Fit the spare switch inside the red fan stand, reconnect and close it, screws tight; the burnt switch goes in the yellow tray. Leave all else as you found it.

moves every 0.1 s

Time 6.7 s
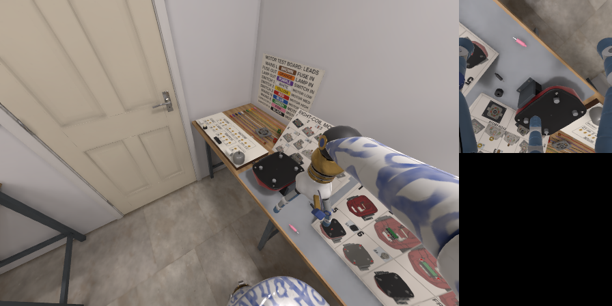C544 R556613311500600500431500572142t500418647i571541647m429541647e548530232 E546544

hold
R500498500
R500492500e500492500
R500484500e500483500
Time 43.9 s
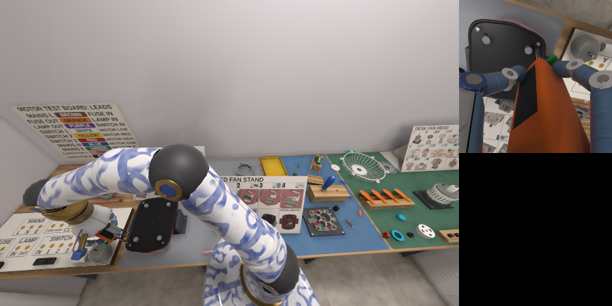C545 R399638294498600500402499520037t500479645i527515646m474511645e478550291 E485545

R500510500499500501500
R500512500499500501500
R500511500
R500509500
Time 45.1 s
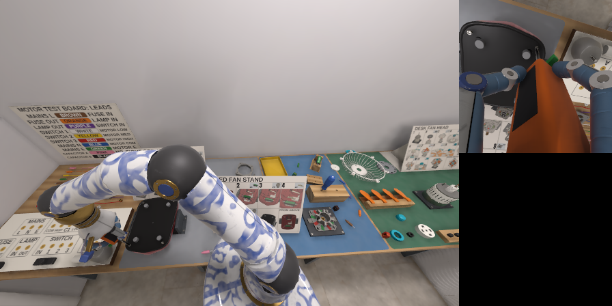C545 R398644294496600499402497520037t500479645i526515645m474511645e476551292 E485545

hold
R499511501
R499511501
R500511500
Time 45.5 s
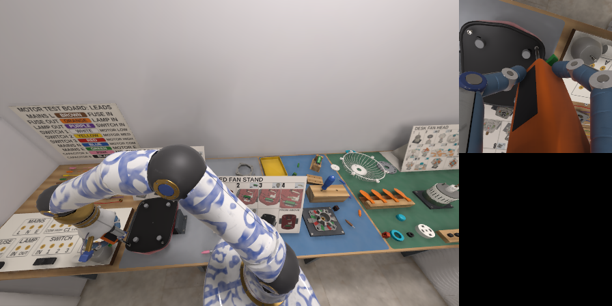C545 R398644294496600499402497520037t500479645i526515645m474511645e476551292 E485545

R500511500
hold
R499511501
R499511501
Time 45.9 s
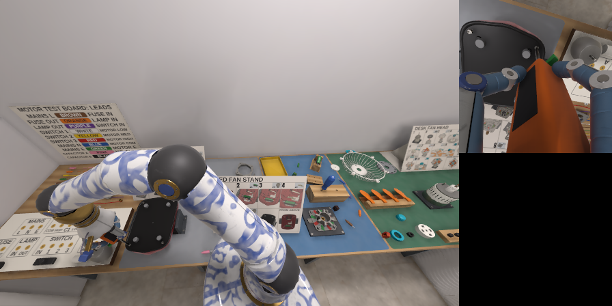C545 R398644294496600499402496520037t500479645i526515645m474511645e476551292 E485545

R500511500
R500511500
R500511500
R500511500
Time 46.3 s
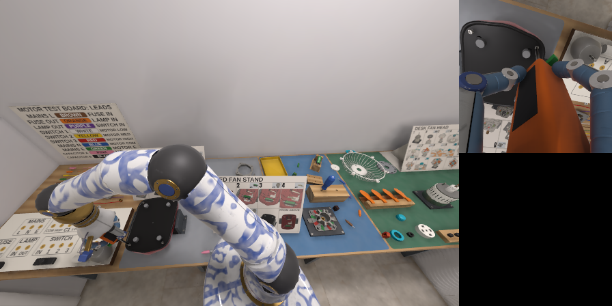C545 R398643294496600499402496520037t500479645i526515645m474511645e476551292 E485545

R500511500
R500510501
hold
hold
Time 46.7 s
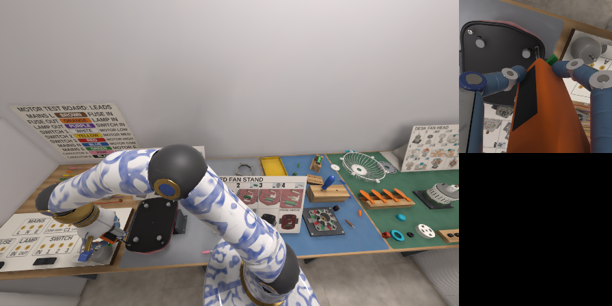C545 R399643294496600499402497520037t500479645i526515645m474511645e477550292 E485545

R500509500
hold
hold
hold
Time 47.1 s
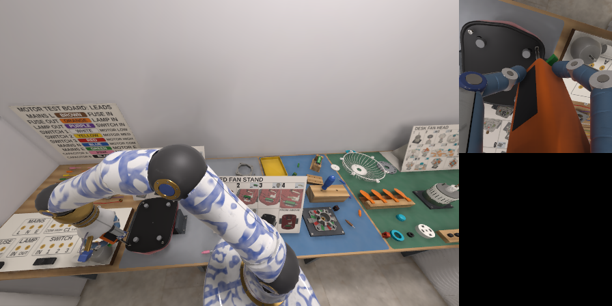C545 R399643294496600499402497520037t500479645i526515645m474511645e477550292 E485545

hold
hold
hold
hold
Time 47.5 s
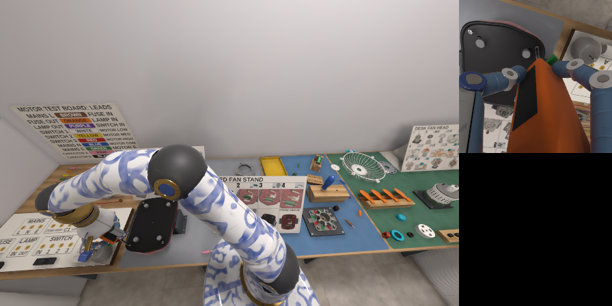C545 R399643294496600499402497520037t500479645i526515645m474511645e477550292 E485545

hold
R500506500
R500504500
R500501500
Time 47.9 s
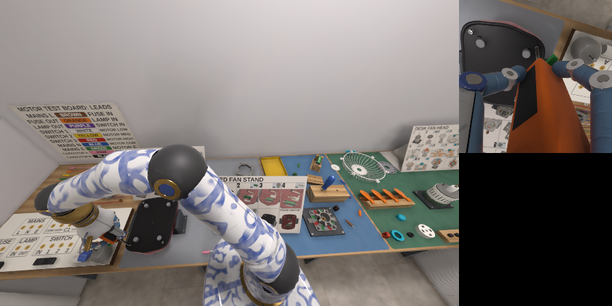C545 R399643294497600499402497520037t500479645i526515645m474511645e477550292 E485545

R501499500
hold
hold
R500499500
hold
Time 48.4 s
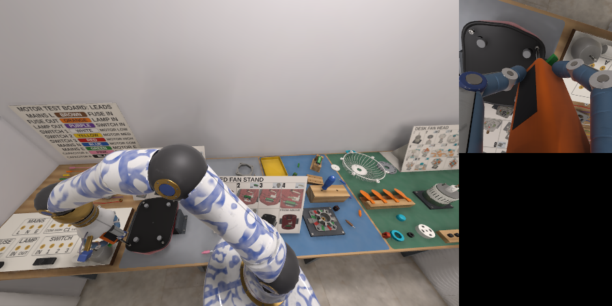C545 R399643294497600499402497520037t500479645i526515645m474511645e477550292 E485545

hold
R501498500
hold
R500498501
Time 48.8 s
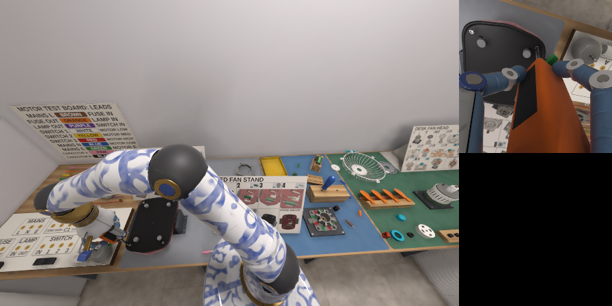C545 R399643294497600499402498520037t500479645i527515645m474511645e478550292 E485545

R500499500
R500499499
R501498499
hold
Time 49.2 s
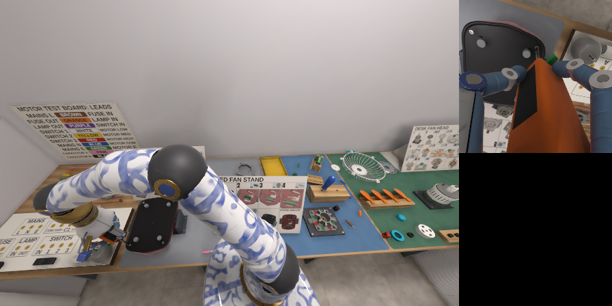C545 R399642294497600499402498520037t500479645i527515645m474511645e478550292 E485545

hold
hold
hold
R500496500
R500493501
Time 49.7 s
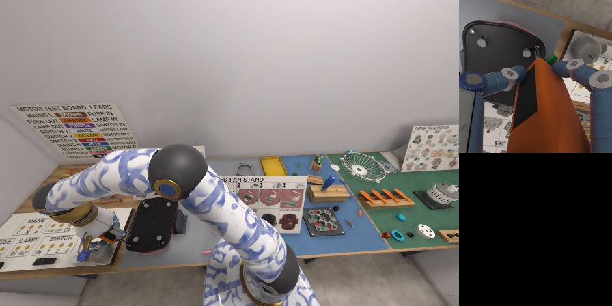C545 R399641294497600499402498520037t500479645i527515645m474511645e478550292 E485545

R500489504
R500487510
R498489523
R497493536
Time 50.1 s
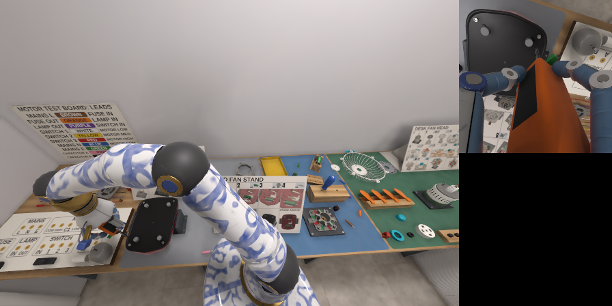C545 R399638299497600499402498520037t500479645i527515645m474511645e478550293 E485545

R495496546
R495497551
R495497554
R495498553
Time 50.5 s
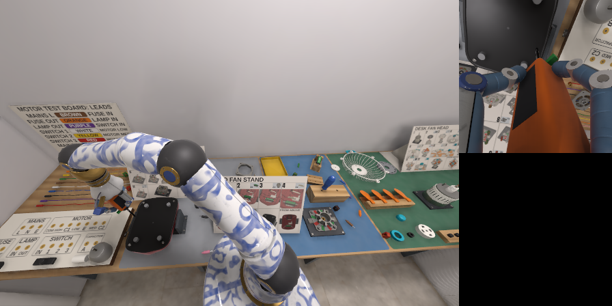C545 R397636320498600498402498520037t500479645i527515645m474511645e476556302 E485545

R496500549
R496501543
R497502530
R499502517
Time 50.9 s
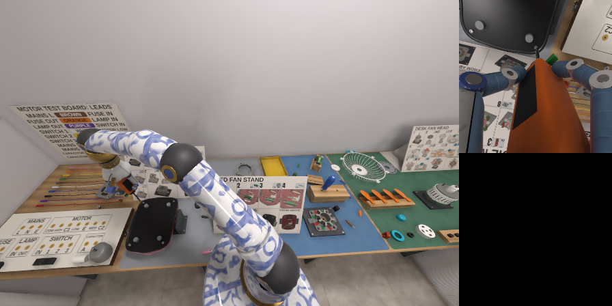C545 R395638339498600498402498520037t500479645i527515645m474511645e472565309 E485545

R500501507
hold
hold
hold
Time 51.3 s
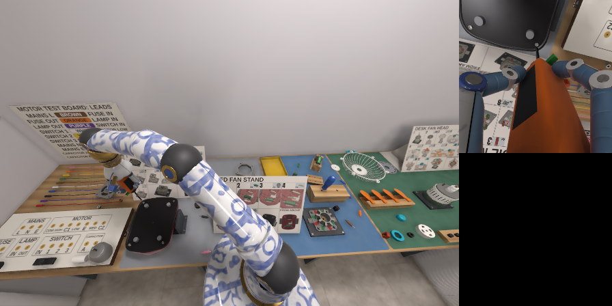C545 R395638340497600499402498520037t500479645i527515645m474511645e472566310 E485545

hold
hold
R500501500
R500504500
R500509500
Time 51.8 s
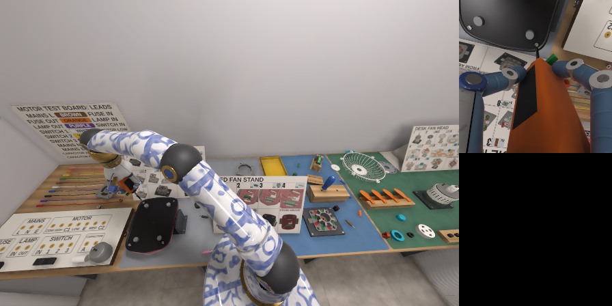C545 R395639340497600499402498520037t500479645i527515645m474511645e471566310 E485545

R501511501499499500500
R501511501
R500509500
R500507500
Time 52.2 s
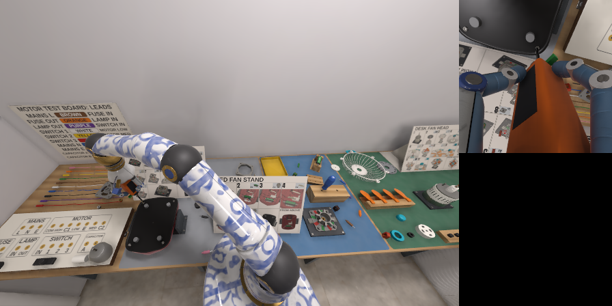C545 R395644341498600498402498519037t500479645i527515645m474511645e471568311 E485545

R500505500
R501506500
R500508500
R500509500
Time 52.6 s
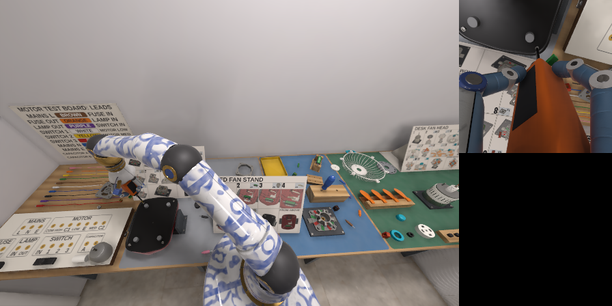C545 R394645341497600498402497520037t500479645i527515645m474511645e470568311 E485545

hold
hold
hold
hold
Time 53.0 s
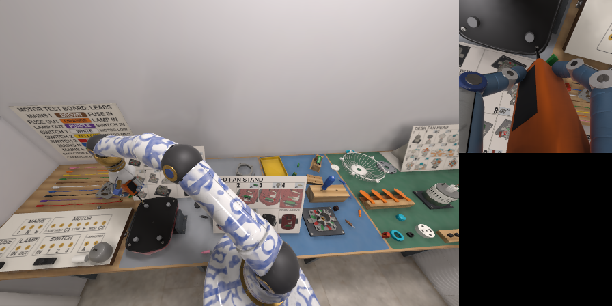C545 R394645341496600498402497520037t500479645i526515645m474511645e470568311 E485545

hold
hold
R499509500
hold
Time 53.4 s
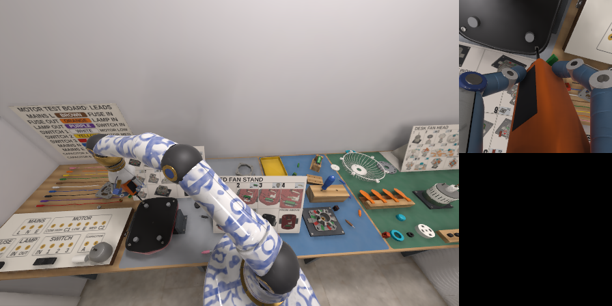C545 R394644341496600498402497520037t500479645i526515645m474511645e470568311 E485545

hold
R500509500
hold
hold
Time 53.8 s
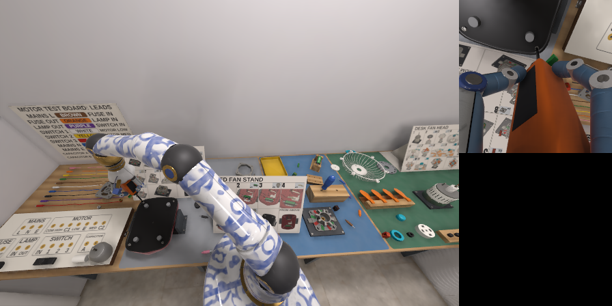C545 R394644341496600498402497520037t500479645i526515645m474511645e471568311 E485545

hold
R499509500
hold
hold
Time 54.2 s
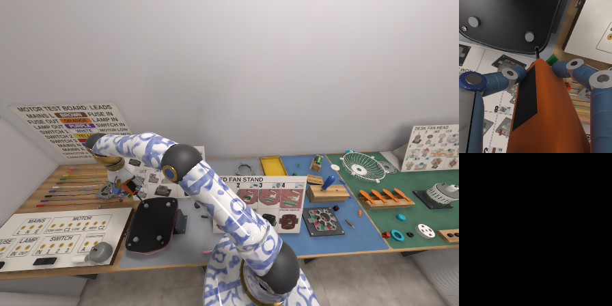C545 R394643341496600498402497520037t500479645i526515645m474511645e471568311 E485545

R500509500
hold
hold
R500509500
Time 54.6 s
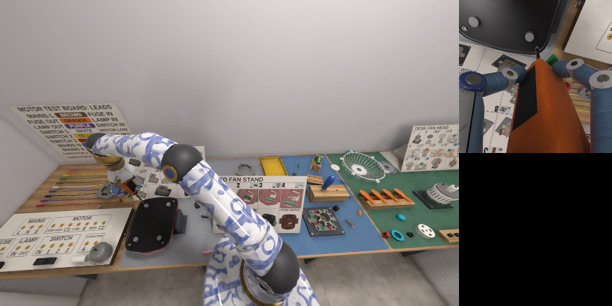C545 R394643341496600498402497520037t500479645i526515645m474511645e471567311 E485545

R500508500
hold
hold
hold
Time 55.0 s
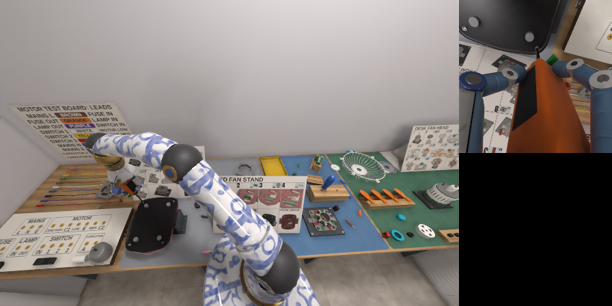C545 R394643341496600498402497520037t500479645i526515645m474511645e471567311 E485545

hold
hold
hold
hold
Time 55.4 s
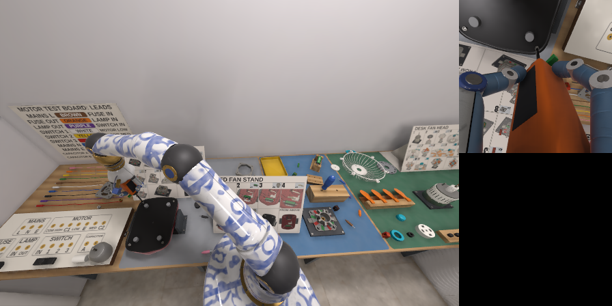C545 R394643341496600498402497520037t500479645i526515645m474511645e471567311 E485545

R500506500
R500503500
R500501500
R500499500
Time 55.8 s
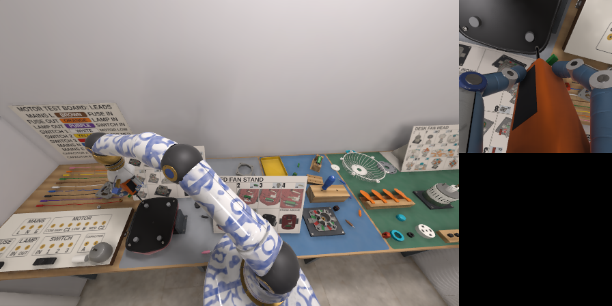C545 R395643341497600498402497520037t500479645i526515645m474511645e471567311 E485545

R500499500500500500500
hold
R500499499
hold
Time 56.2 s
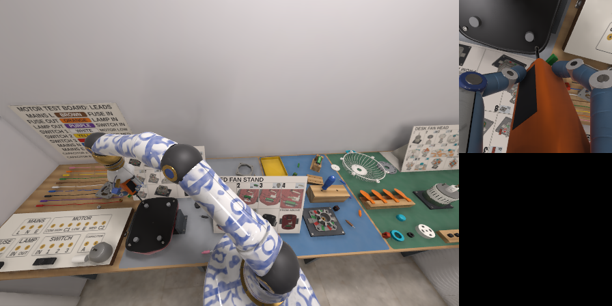C545 R395643341497600498402497520037t500479645i526515645m474511645e471567311 E485545

R501498500
hold
hold
R500498501
R499498500
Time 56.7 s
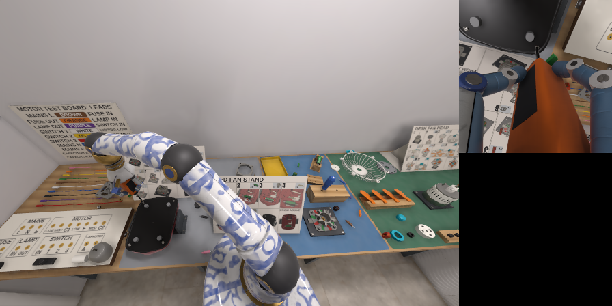C545 R395642341497600498402497520037t500479645i527515645m474511645e471567311 E485545

R500498499
hold
R502498500
hold
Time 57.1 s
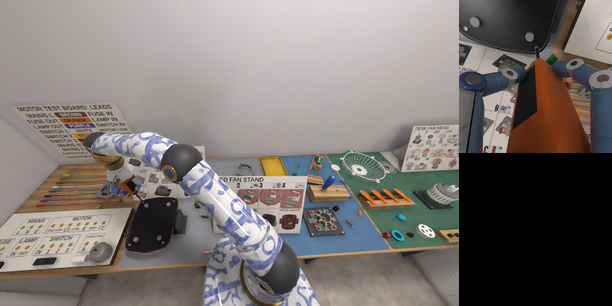C545 R395642341497600498402497520037t500479645i527515645m474511645e471567311 E485545

R500498500
hold
hold
hold
R500496500
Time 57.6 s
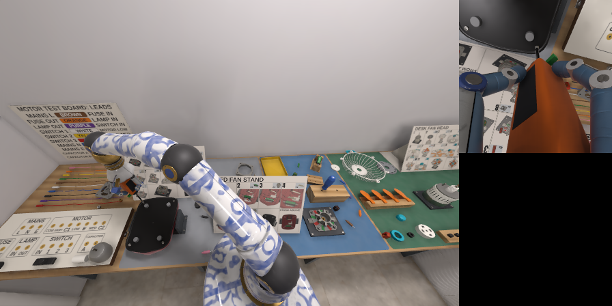C545 R395642341497600498402497520037t500479645i527515645m474511645e471567311 E485545

R501493500
R506490500
R513488500
R526489501
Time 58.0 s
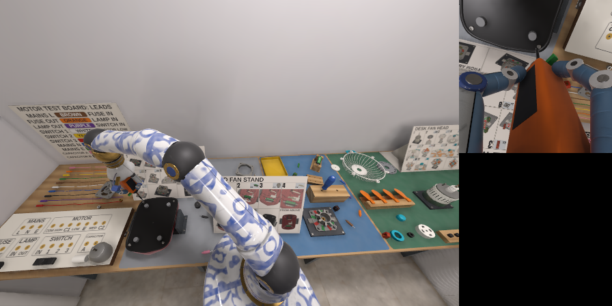C545 R397639341497600498402497519037t500479645i527515645m474511645e474564310 E485545

R540492503
R550495503
R553496503
R551498503500501499500
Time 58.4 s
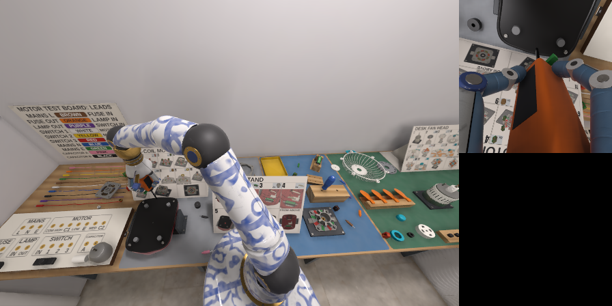C545 R416637342496600499402496519037t500479645i527515645m474511645e489550308 E485545

R546500503
R533502502
R519503501
R508501500
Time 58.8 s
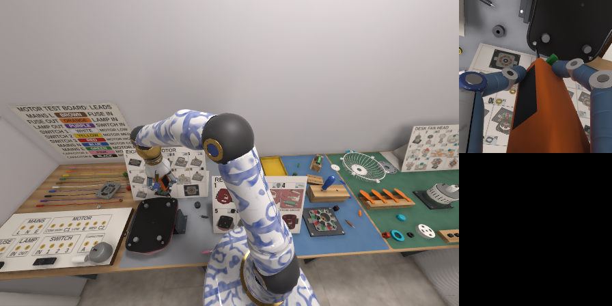C545 R431638343497600499402497520037t500479645i527514645m474511645e499544305 E485545

hold
R500499500
hold
hold
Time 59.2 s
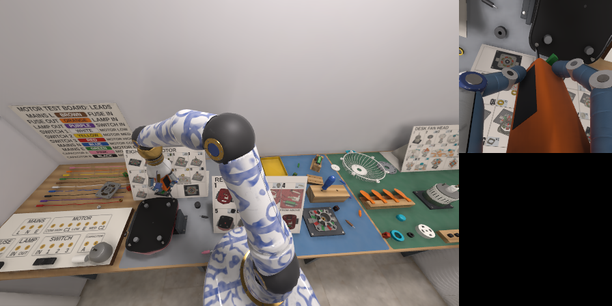C545 R432638343497600498402497520037t500479645i527515645m474511645e499544305 E485545

hold
R500501500
R500504500
R500509501
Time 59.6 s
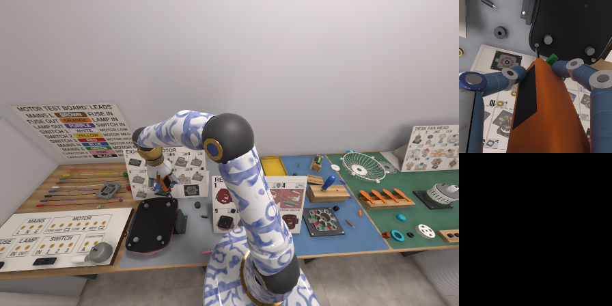C545 R432639343497600498402498520037t500479645i527515645m474511645e498544306 E485545

R500512501
R500511500
R500509499
R500506500
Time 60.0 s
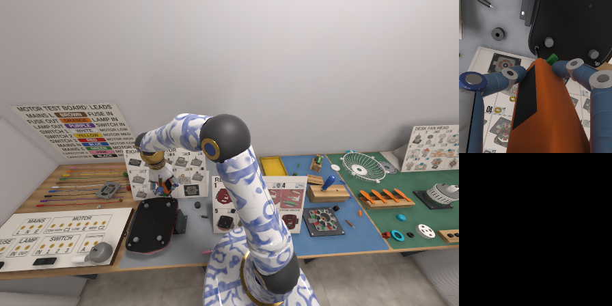C545 R431644343497600498402497520037t500479645i527514645m474511645e497545307 E485545

R501505500
R501507501
R500509501
R500509501
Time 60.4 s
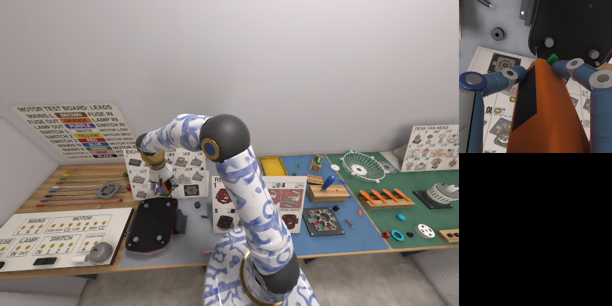C545 R431645343497600499402497520037t500479645i527514645m474511645e496546308 E485545

R500509500
hold
hold
hold
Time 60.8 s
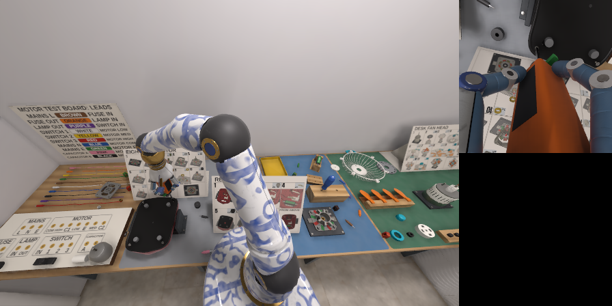C545 R431645343496600499402497520037t500479645i527514645m474511645e497545308 E485545

hold
R500509501
hold
R500509500
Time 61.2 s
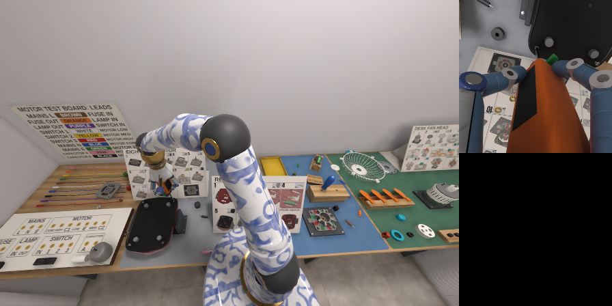C545 R431644343496600499402497520037t500479645i527514645m474511645e497545308 E485545

R500509500
hold
R500509501
R500509501499500499500
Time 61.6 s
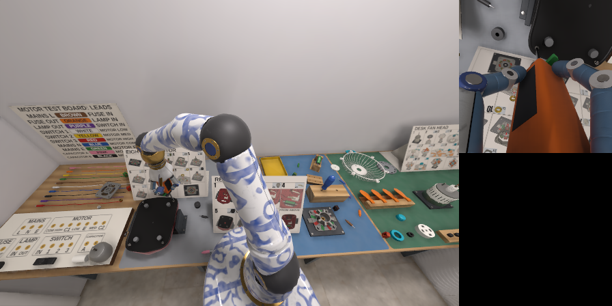C545 R431644343496600498402497520037t500479645i527514645m474511645e497545308 E485545

R499509500
R500509500
R500509500
R500509500
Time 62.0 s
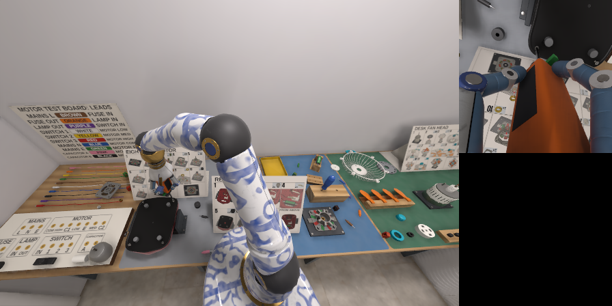C545 R431643343497600498402497521037t500479645i527514645m474511645e497545308 E485545

R500509500
R500509500
R500509500
R500509500
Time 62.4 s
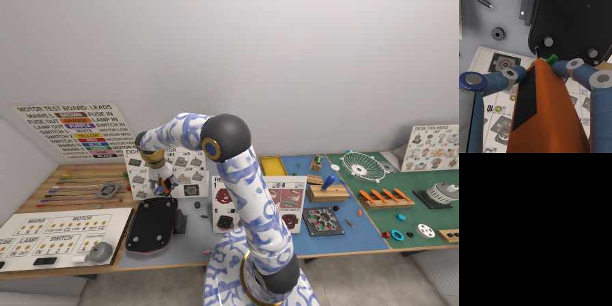C545 R431643343496600498402497521036t500479645i527514645m474511645e497545308 E485545

hold
R500508500
hold
hold
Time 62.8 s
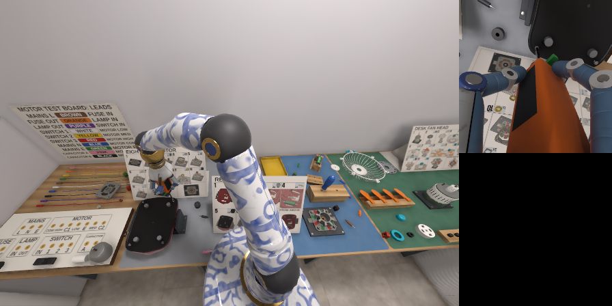C545 R431643343497600498402497520037t500479645i527514645m474511645e497545307 E485545

hold
hold
hold
hold
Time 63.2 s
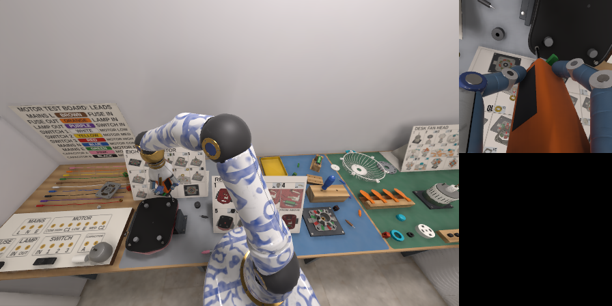C545 R431643343497600498402497520037t500479645i527514645m474511645e497545307 E485545

hold
R500506500
R500503500
R500501500
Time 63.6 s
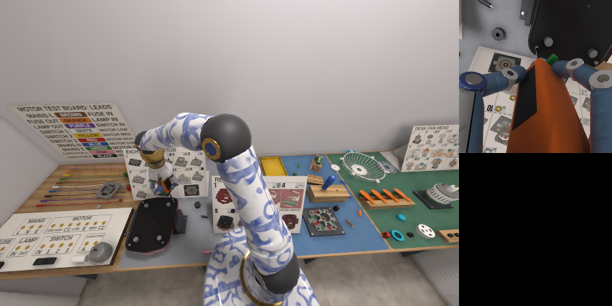C545 R431643343497600498402497520037t500479645i527514645m474511645e497545307 E485545

R501499500
R501499500
R500499500
hold
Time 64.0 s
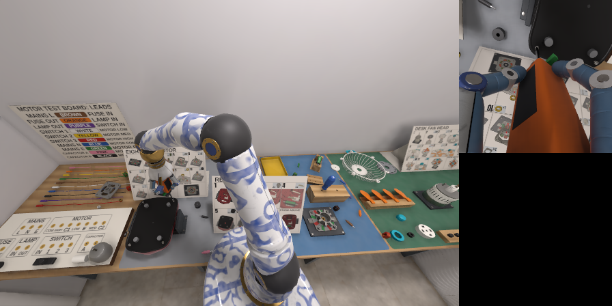C545 R431643343497600498402498520037t500479645i527514645m474511645e498545307 E485545

hold
R501498500
hold
hold
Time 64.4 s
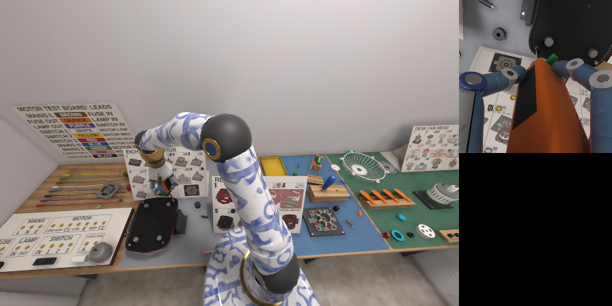C545 R432642343497600498402498520037t500479645i527514645m474511645e498545307 E485545

R500498501
R500498500
R500499499
hold
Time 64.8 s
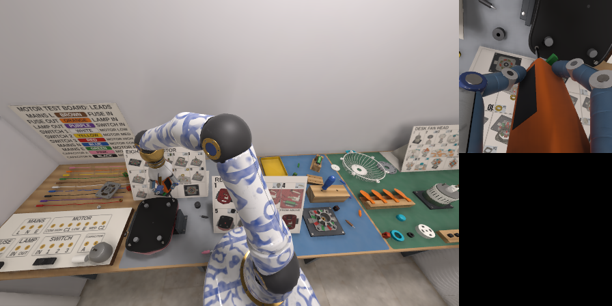C545 R431642343497600498402498520037t500479645i527514645m474511645e498545307 E485545

R501498500
hold
hold
hold
R500496500
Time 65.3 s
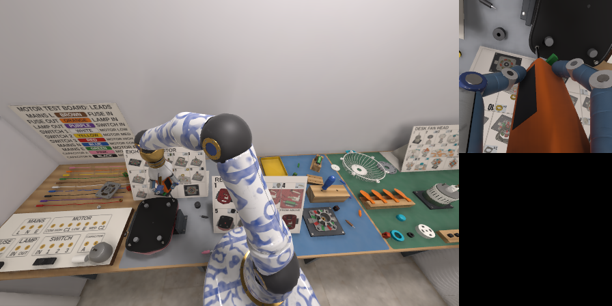C545 R432642343497600498402498520037t500479645i527514645m474511645e498545307 E485545

R501492500
R504485500
R509478500500499500500
R520470501500498500500
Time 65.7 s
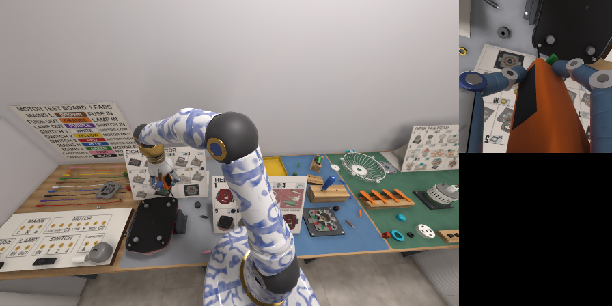C545 R433636343497600498402498520037t500479645i527514645m474511645e500543305 E485545

R530463502500498500500
R536460503500498500500
R539458504500497500500
R540458503499497499500
